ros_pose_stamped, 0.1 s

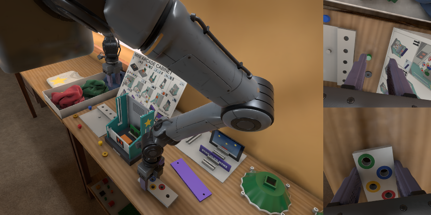R 200 -202 15, 0 0 -100, 100 5 0, 58. L 403 333 141, 0 -1 -100, 100 0 0, 38. Base. Camera -122 -534 728, 58 55 -60, 71 -70 6
right_pose: {position: {x: 0.1999, y: -0.2019, z: 0.0147}, orientation: {x: -0.688, y: -0.726, z: 0.000, w: 0.001}}
right_gripper: {position: 0.0584}
left_pose: {position: {x: 0.4030, y: 0.3331, z: 0.1411}, orientation: {x: 0.707, y: 0.708, z: -0.002, w: 0.004}}
left_gripper: {position: 0.0378}
base: {forward: 0.0000, left: 0.0000, turn_left: 0.000}

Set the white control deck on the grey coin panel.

right_pose: {position: {x: 0.2002, y: -0.2013, z: 0.0433}, orientation: {x: -0.732, y: -0.681, z: -0.001, w: -0.001}}
right_gripper: {position: 0.0484}
left_pose: {position: {x: 0.4030, y: 0.3329, z: 0.1412}, orientation: {x: 0.706, y: 0.708, z: -0.001, w: 0.004}}
base: {forward: -0.0001, left: 0.0001, turn_left: 0.000}
